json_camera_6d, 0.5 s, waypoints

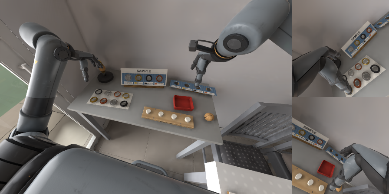R 212 -92 408, 0 63 78, 26 -75 61, 96, tips 17 -13 122, 29 106 123, 6 107 125, -18 107 121. L -275 -130 509, 0 63 78, -26 75 -61, 96, tips 17 13 122, 29 -106 123, 6 -107 125, -18 -107 121. Base. Camera 596, 0 -63 -78
{"right": {"position": [0.212, -0.092, 0.408], "rotation": [-0.965, -0.205, 0.166, 0.264, -0.749, 0.607], "gripper": 0.096, "thumb": [0.017, -0.013, 0.122], "index": [0.029, 0.106, 0.123], "middle": [0.006, 0.107, 0.125], "ring": [-0.018, 0.107, 0.121]}, "left": {"position": [-0.275, -0.130, 0.509], "rotation": [0.965, 0.204, -0.168, -0.264, 0.749, -0.608], "gripper": 0.096, "thumb": [0.017, 0.013, 0.122], "index": [0.029, -0.106, 0.123], "middle": [0.006, -0.107, 0.125], "ring": [-0.018, -0.107, 0.121]}, "base": [0.000, 0.000, 0.000]}

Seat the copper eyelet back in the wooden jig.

{"right": {"position": [0.213, -0.091, 0.407], "rotation": [-0.965, -0.205, 0.166, 0.264, -0.750, 0.607], "gripper": 0.096, "thumb": [0.017, -0.013, 0.122], "index": [0.029, 0.106, 0.124], "middle": [0.006, 0.107, 0.125], "ring": [-0.018, 0.107, 0.121]}, "left": {"position": [-0.274, -0.131, 0.509], "rotation": [0.965, 0.205, -0.166, -0.264, 0.749, -0.608], "gripper": 0.096, "thumb": [0.017, 0.013, 0.122], "index": [0.029, -0.106, 0.123], "middle": [0.006, -0.107, 0.125], "ring": [-0.018, -0.107, 0.121]}, "base": [0.000, 0.000, 0.071]}
